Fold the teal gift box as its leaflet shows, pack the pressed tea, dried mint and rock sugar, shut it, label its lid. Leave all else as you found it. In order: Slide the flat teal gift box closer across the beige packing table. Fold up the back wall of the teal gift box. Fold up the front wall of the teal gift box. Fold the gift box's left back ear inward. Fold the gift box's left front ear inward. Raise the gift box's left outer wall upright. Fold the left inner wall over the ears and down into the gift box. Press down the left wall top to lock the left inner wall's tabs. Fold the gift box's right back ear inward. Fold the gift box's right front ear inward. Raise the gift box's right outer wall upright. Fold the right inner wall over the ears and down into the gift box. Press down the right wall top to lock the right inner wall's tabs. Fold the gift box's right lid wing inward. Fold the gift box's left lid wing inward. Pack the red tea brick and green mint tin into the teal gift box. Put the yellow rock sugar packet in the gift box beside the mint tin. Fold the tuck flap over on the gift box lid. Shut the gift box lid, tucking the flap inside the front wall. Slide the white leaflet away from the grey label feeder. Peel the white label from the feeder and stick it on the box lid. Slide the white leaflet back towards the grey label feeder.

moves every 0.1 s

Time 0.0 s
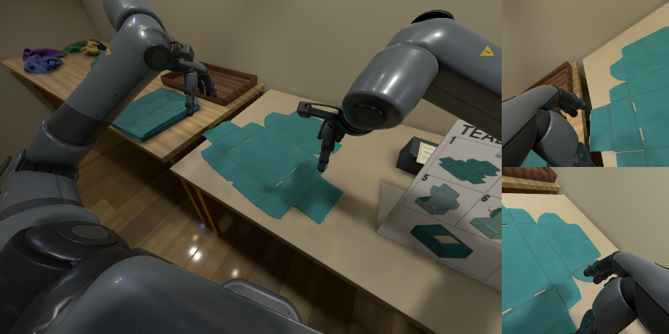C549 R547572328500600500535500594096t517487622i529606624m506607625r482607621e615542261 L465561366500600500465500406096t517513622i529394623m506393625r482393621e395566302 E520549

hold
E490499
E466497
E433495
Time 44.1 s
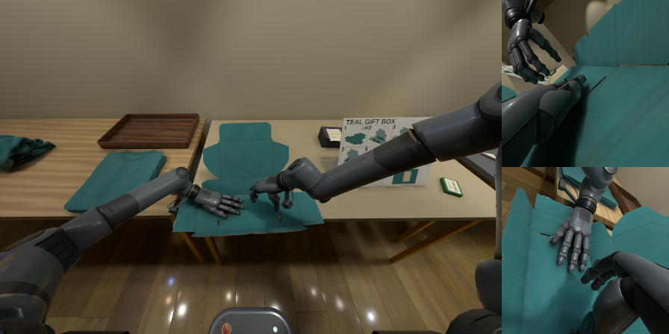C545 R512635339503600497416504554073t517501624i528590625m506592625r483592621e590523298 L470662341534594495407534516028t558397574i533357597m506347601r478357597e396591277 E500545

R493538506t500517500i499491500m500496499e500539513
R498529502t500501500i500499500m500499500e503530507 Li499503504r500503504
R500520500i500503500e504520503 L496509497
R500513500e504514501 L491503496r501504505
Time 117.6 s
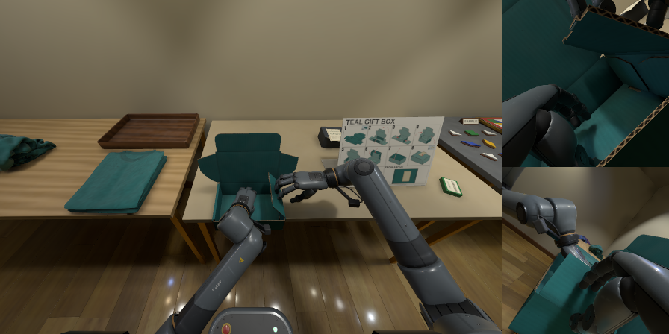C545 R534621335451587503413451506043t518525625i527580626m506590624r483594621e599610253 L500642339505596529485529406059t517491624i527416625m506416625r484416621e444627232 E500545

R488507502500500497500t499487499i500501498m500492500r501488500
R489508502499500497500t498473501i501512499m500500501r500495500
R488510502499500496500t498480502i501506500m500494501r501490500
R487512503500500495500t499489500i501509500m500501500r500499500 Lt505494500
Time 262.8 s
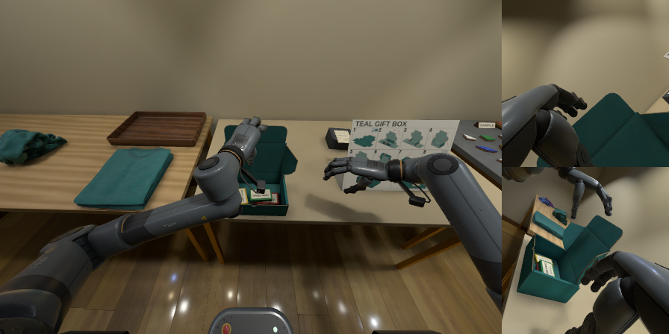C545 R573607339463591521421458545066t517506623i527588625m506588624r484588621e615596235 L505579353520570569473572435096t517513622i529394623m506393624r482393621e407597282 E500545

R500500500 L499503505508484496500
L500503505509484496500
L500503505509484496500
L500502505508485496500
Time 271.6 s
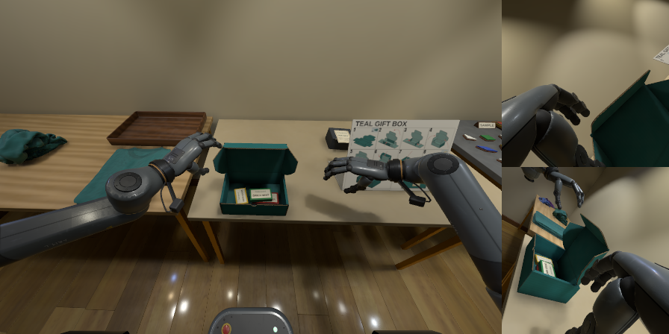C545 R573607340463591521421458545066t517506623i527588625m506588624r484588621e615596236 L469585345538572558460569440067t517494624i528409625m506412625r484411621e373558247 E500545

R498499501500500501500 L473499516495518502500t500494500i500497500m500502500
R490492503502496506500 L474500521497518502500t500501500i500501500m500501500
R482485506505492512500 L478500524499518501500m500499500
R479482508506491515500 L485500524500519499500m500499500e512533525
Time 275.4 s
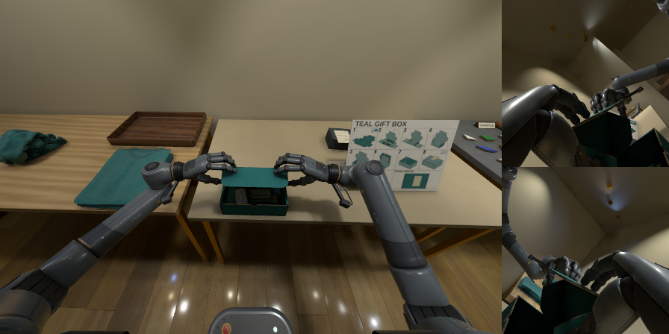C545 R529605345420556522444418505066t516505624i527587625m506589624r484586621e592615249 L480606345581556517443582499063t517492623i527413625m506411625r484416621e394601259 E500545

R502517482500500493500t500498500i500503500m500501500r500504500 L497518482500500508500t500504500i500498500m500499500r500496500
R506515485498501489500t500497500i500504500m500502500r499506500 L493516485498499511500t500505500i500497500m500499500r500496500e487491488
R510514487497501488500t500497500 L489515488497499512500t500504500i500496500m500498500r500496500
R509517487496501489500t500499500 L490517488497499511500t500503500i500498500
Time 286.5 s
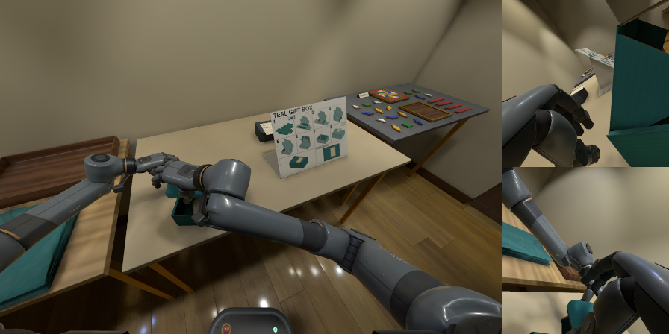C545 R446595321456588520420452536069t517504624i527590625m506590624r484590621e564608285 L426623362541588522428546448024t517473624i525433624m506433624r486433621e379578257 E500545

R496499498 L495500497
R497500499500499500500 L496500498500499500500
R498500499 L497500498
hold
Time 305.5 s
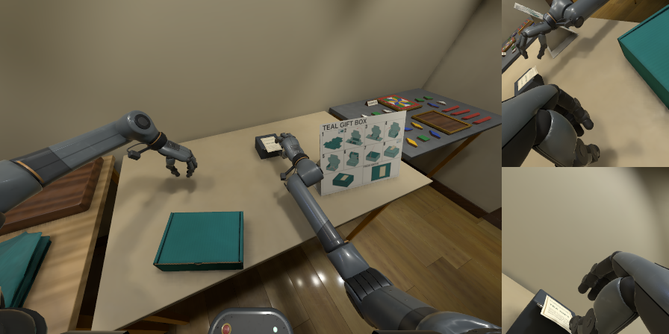C545 R534619401477561576482421559033t517522624i526572625m506572625r485572621e569619265 L437617358487599497403486481022t517472624i525434624m506434624r486434621e385559279 E500545

R501500500
hold
hold
hold
R500499500
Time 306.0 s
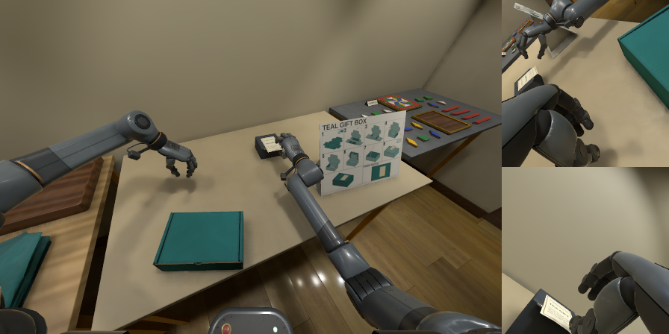C545 R535619401477561576482421559033t517522624i526572625m506572625r485572621e569619265 L437617358487599497403486481022t517472624i525434624m506434624r486434621e385559279 E500545

hold
hold
hold
R498515510
R495528519
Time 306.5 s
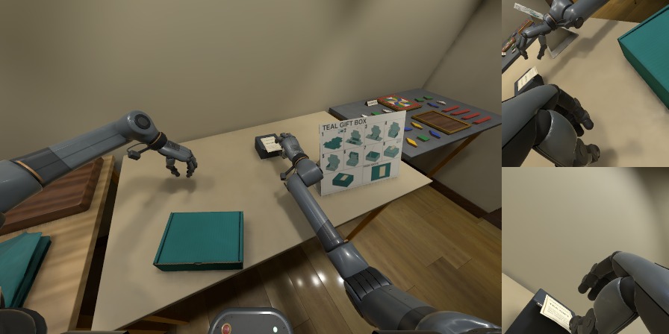C545 R534621403477562576482421559033t517522624i526572625m506572625r485572621e568619266 L437617358487599497403486481022t517472624i525434624m506434624r486434621e385559279 E500545

R493525521
R493514518
R495505516
R496502514
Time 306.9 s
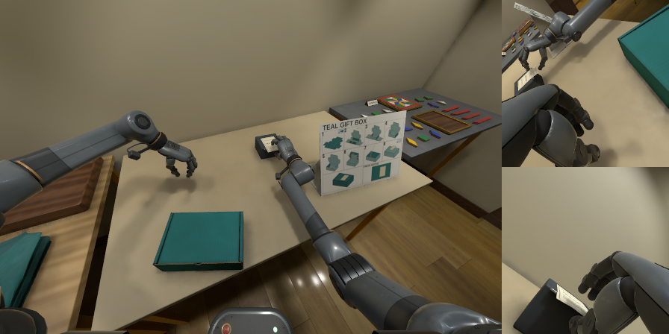C545 R532628410477561576482421559033t517522624i526572625m506572625r485572621e560616273 L437618358487599497403486481022t517472624i525434624m506434624r486434621e385559279 E500545

R498500509
R499500503
hold
Rt500503500i500497500m500497500r500497500
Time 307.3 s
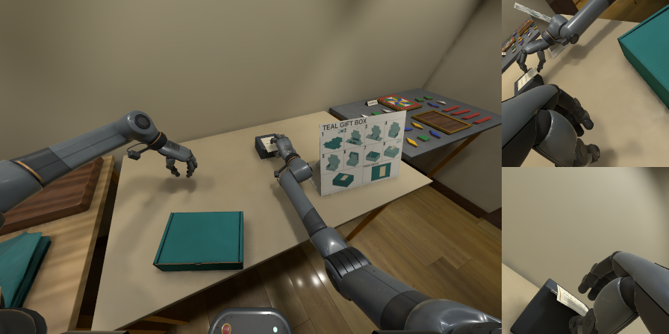C545 R531628413477561576482421559033t517522624i526572625m506572625r485572621e559615276 L437618358487599497403486481022t517472624i525434624m506434624r486434621e385559279 E500545

Rt500505500i499494500m500495500r500495500
Rt500505500m500495500r500495500
Rt500504500i499494500m500495500r500495500
Rt500504500i499494500m500495500r500495500
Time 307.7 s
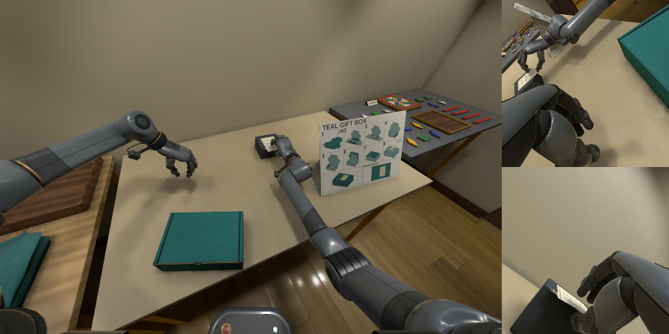C545 R531628413477561576482421559021t517527624i525564625m506566625r486566621e559615276 L437618358487599497403486481022t517472624i525434624m506434624r486434621e385559279 E500545

Ri499494500m500495500r500495500
Rt500504500i499494500m500495500r500495500
Rt500504500i499494500m500495500r500495500
Rt500504500i499494500m500495500r500495500
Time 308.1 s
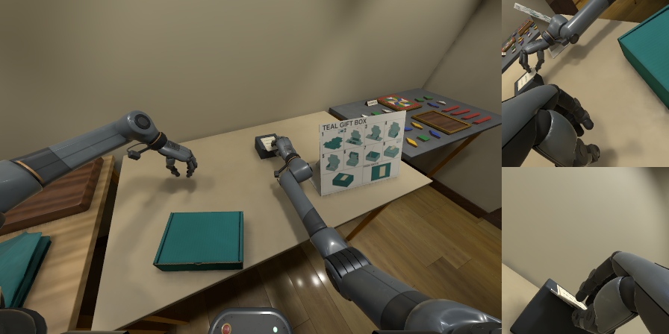C545 R531628413477561576482421559009t517532624i524557625m506559625r486559621e559615276 L437618358487599497403486481022t517472624i525434624m506434624r486434621e385559279 E500545

Rt500504500i499493499m500495500r500495500
Rt500505500m500495500r500495500
Rt500505500m500495500r500495500
R500499500t500505500i500499500m500496500r500496500
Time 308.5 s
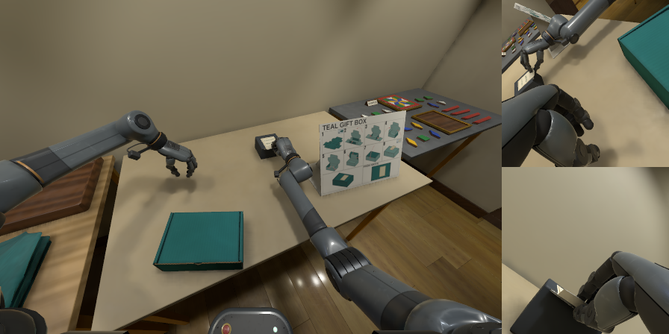C545 R531628413477561576482421559000t517537624i524552625m506553625r487553621e559615276 L437617358487599497403486481022t517472624i525434624m506434624r486434621e385559279 E500545

R500495501t500505500i500501500
R500490502t500502499i500499499r500497500
R499482506t500508497i500494498m500497498r500495500
R497476510t501515494i499490496m500495497
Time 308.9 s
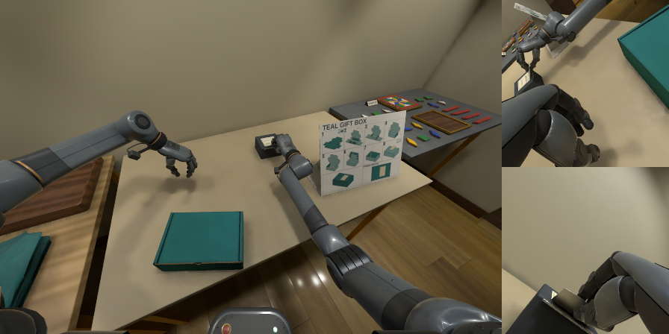C545 R530624415477562575482421559000t517537624i524551624m506552625r487549621e560614277 L437618358487599497403486481022t517472624i525434624m506434624r486434621e385559279 E500545

R496469514t502520492i499489496m500494497
R495463515t502520492
R495463515
R496462514i499490496
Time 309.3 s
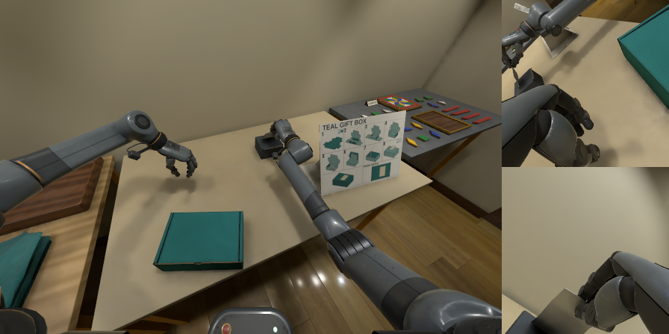C545 R528608421477561576482421559000t517539623i524551624m506551624r487547621e561609284 L437617358487599497403486481022t517472624i525434624m506434624r486434621e385559279 E500545

R498465506
R500471498
R501483496
R501494498
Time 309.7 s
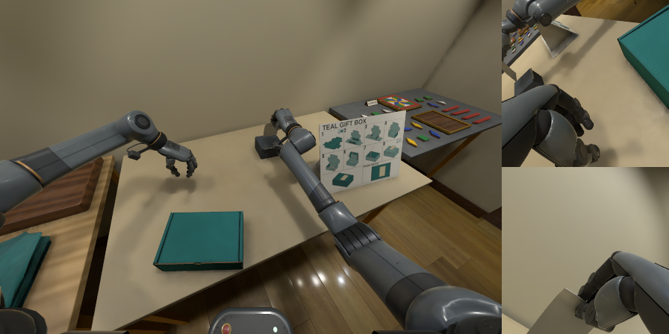C545 R528599422477562575482421559000t517539623i524551624m506551624r487547621e565605287 L437617358487599497403486481022t517472624i525434624m506434624r486434621e385559279 E500545

hold
hold
hold
B499500500
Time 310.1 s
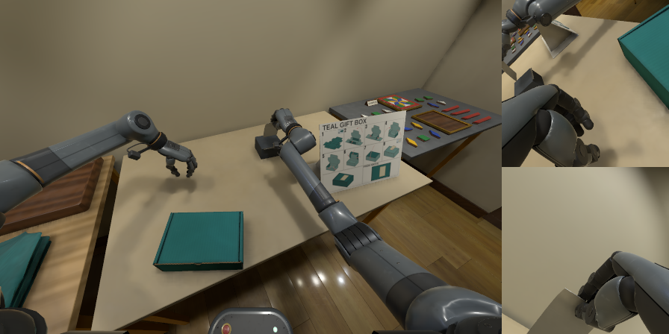C545 R528599421477562575482421559000t517539623i524551624m506551624r487547621e566605287 L437618358487599497403486481022t517472624i525434624m506434624r486434621e385559279 E500545

B492500500
B478500500
B462500500
B451500501
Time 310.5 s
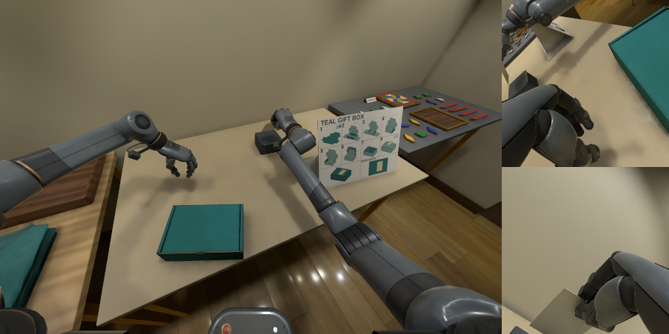C546 R528600421477562575482422560000t517539623i524551624m506551624r487547621e566605284 L437618357487599496403486481022t517472624i525434624m506434624r486434621e385559276 E500545

B444500501
B443500501
B446500501
B456500500
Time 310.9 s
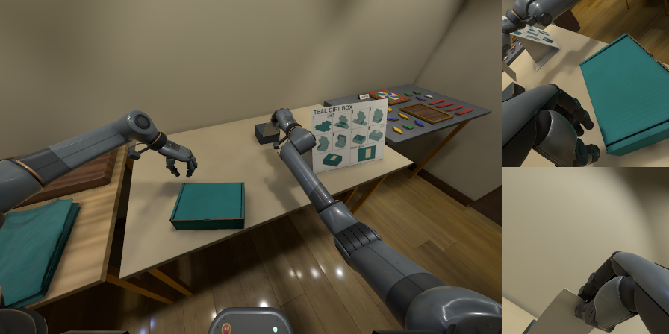C545 R528598422477561576482421559000t517539623i524551624m506551624r487547621e566606290 L437617358487599497403486481022t517472624i525434624m506434624r486434621e385559283 E500545

B471500500
B486500500
Rt504518493i499489495
hold
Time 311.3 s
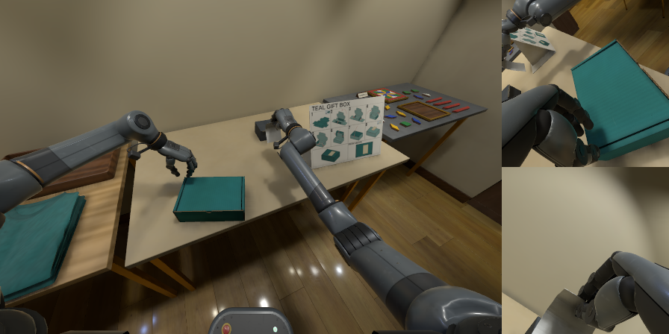C545 R528598422477561576482421559000t517539623i524551624m506551624r487547621e565606288 L437617358487599497403486481022t517472624i525434624m506434624r486434621e385559280 E500545

hold
hold
hold
hold
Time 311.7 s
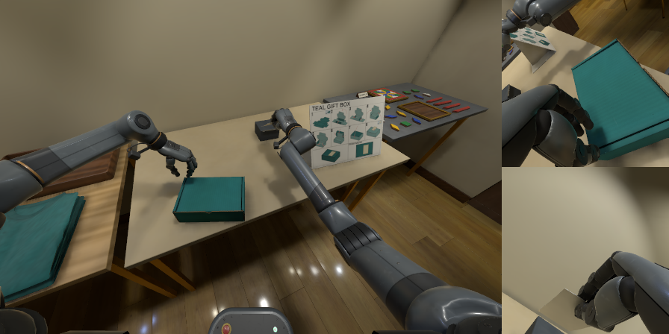C545 R528598422477561576482421559000t517539623i524550624m506551624r487547621e566605287 L437617358487599497403486481022t517472624i525434624m506434624r486434621e385559279 E500545

hold
hold
Re505498501
Re511495502
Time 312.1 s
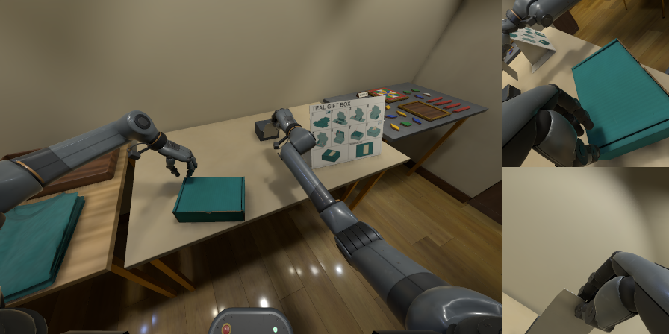C545 R528598421477561576482421559000t517539623i524550624m506551624r487547621e566605287 L437618358487599497403486481022t517472624i525434624m506434624r486434621e385559279 E500545

Re514493503
Re513493503
Re512493503
Re512493504
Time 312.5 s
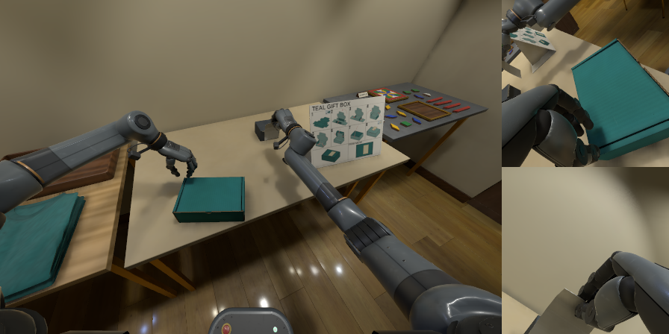C545 R528599421477562575482421559000t517539623i524550624m506551624r487547621e572602288 L437618358487599497403486481022t517472624i525434624m506434624r486434621e385559279 E500545

Re511493504
Re511492503
R500500500e511492503
Re510491504
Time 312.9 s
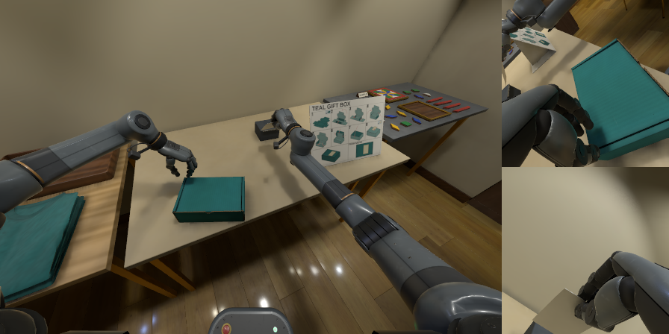C545 R528598422478562575482421559000t517539623i524550624m506551624r487547621e576599290 L437617358487599497403486481022t517472624i525434624m506434624r486434621e385559279 E500545

R499500499e511490504
Re511489504
R492499490501500501500e519486502
R479499474502503501500e525488497
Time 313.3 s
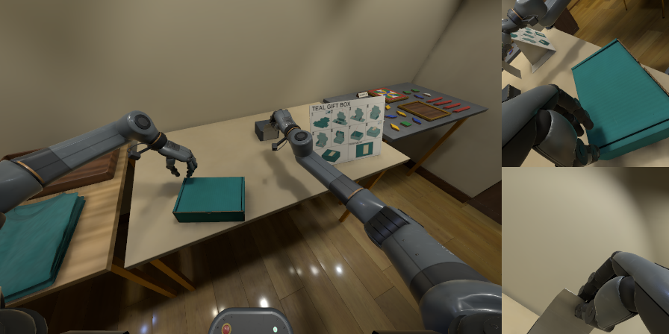C545 R526598419478561577483420558000t517539623i524550624m506551624r487547621e582594291 L437618358487599497403486481022t517472624i525434624m506434624r486434621e385559279 E500545

R469501461503505501500e519497492
R465503456502505501500e508507489
R465501456502505501500e500513489
R465501457502504501500e494516490
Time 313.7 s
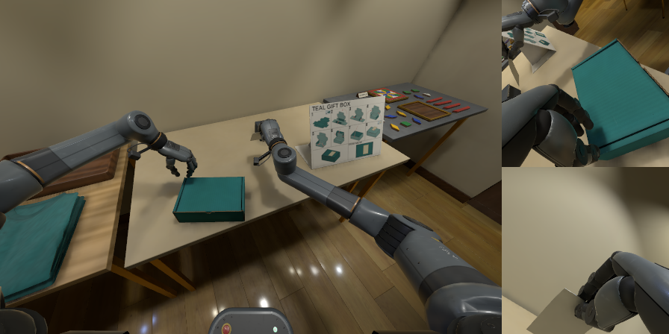C545 R511599401483558580488418556000t517539623i524550624m506551624r487547621e587596287 L437618358487599497403486481022t517472624i525434624m506434624r486434621e385559279 E500545

R466500458502504501500e490516491
R467499458502505500500e486516492
R465499457502505500500e483517493
R466500458502504500500e480517493
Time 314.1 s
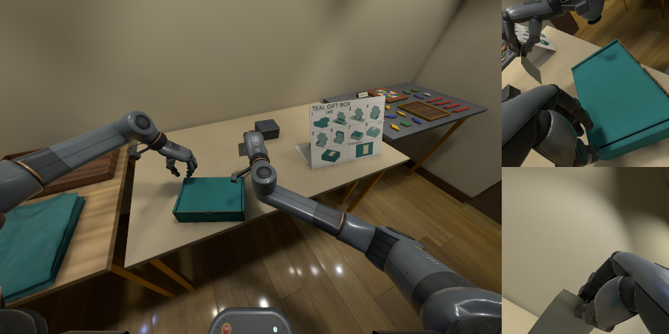C545 R497599383489555583492417555000t517539623i524550624m506551624r487547621e582603284 L437618358487599497403486481022t517472624i525434624m506434624r486434621e385559279 E500545

R466500459502504501500e477517493
R466500459502504501500e475516493
R466500458503504500500e472514493
R466500458503504500500e470513493
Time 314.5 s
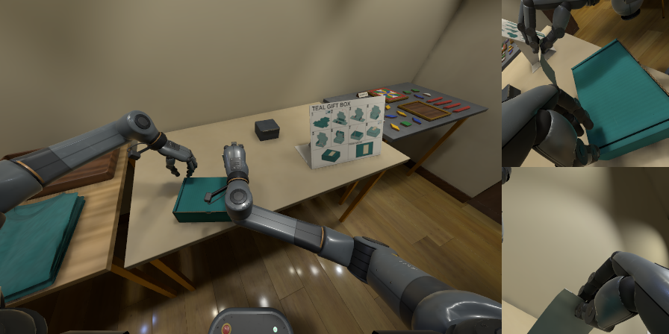C545 R482599365493552585495415552000t517539623i524550624m506551624r487547621e571610280 L437618358487599497403486481022t517472624i525434624m506434624r486434621e385559279 E500545

R466500459502504501500e468512493
R466500458502504501500e468507497
R474507466501503500500e476504498
R487517480500502500500e489504495
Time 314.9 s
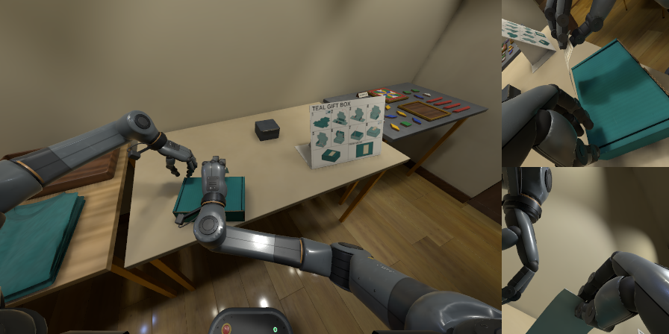C545 R470601349498550587498413550000t517539623i524550624m506551624r487547621e559613279 L437617358487599497403486481022t517472624i525434624m506434624r486434621e385559279 E500545

R498524489e499505493
R501524490
R501522487
R501519483
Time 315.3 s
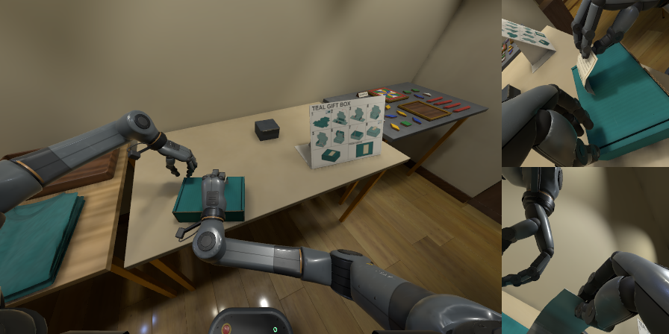C545 R470611344498550586499414550000t517539623i524550624m506551624r487547621e559615275 L437617358487599497403486481022t517472624i525434624m506434624r486434621e385559279 E500545

R501518482
R500516485
R501515489
R501514491
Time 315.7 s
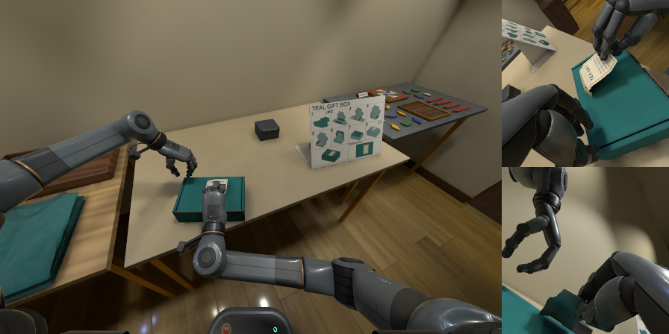C545 R470617339498550586499414550000t517539623i524550624m506551624r487547621e560617271 L437617358487599497403486481022t517472624i525434624m506434624r486434621e385559279 E500545

R500512492
R500511493
R500508495
hold
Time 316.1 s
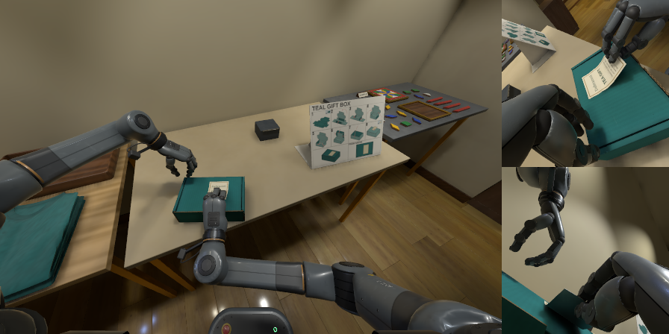C545 R470622336498550586499414550000t517539623i524550624m506551624r487547621e560619269 L437617358487599497403486481022t517472624i525434624m506434624r486434621e385559279 E500545

hold
hold
L521502497
L541505495
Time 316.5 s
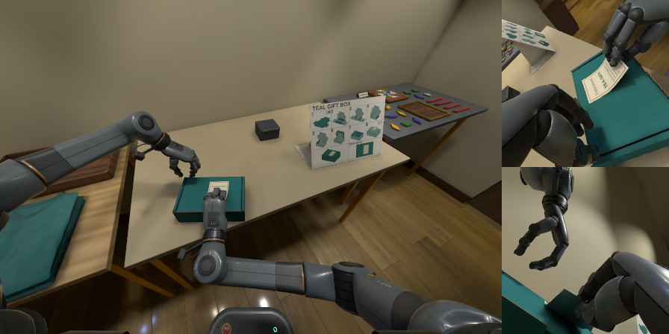C545 R470622336498550586499414550000t517539623i524550624m506551624r487547621e561619269 L443618357487599497403486481022t517472624i525434624m506434624r486434621e386559280 E500545

L551507494
L551506494
L550506494
L546507495
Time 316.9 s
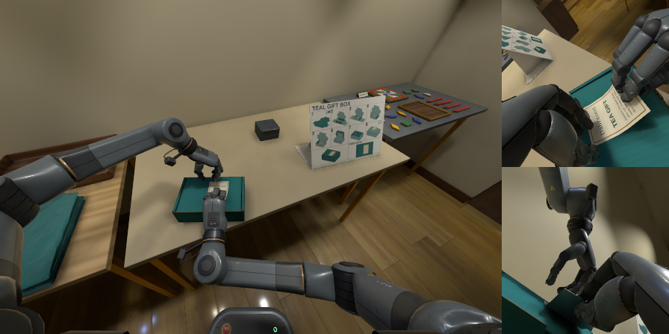C545 R470622336498550586499414550000t517539623i524550624m506551624r487547621e560619269 L464621354486599497403486481022t517472624i525434624m506434624r486434621e391562286 E500545

L529511497
L510515498
L500515499
L499511500
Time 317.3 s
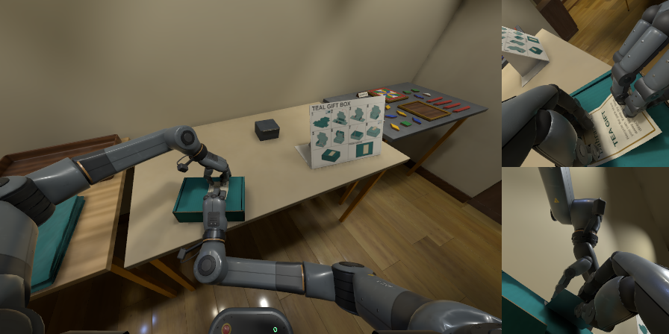C545 R470622336498550586499414550000t517539623i524550624m506551624r487547621e560619269 L469626354487599497403486481021t517472624i525435624m506434624r486434621e394564289 E500545

L500506500
L499504500i500498501
L498497499m500499501
L498490497i500496501
